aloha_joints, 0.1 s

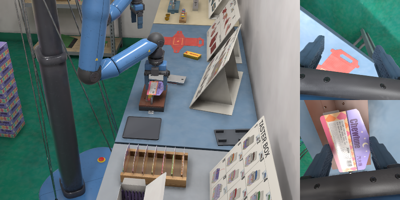R joints -11 -20 127 0 -107 129, 302 -174 79, 0 0 -100, 88 -48 0, 72. L joints 34 16 99 0 -115 -34, 445 458 135, 0 0 -100, 0 100 0, 94. Torso joints 755. Base. Camera -280 -1562 965, 31 78 -54, 93 -37 -1
[0.585, 0.273, 1.726, -0.001, -2.000, -0.585, 1.00, -0.190, -0.348, 2.214, -0.005, -1.866, 2.260, 0.76, 0.755, 0.000, 0.000, 0.000]

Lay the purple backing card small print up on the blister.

[0.585, 0.274, 1.726, 0.000, -2.000, -0.585, 1.00, -0.230, -0.362, 2.179, 0.003, -1.820, 2.310, 0.76, 0.755, 0.000, 0.000, 0.000]
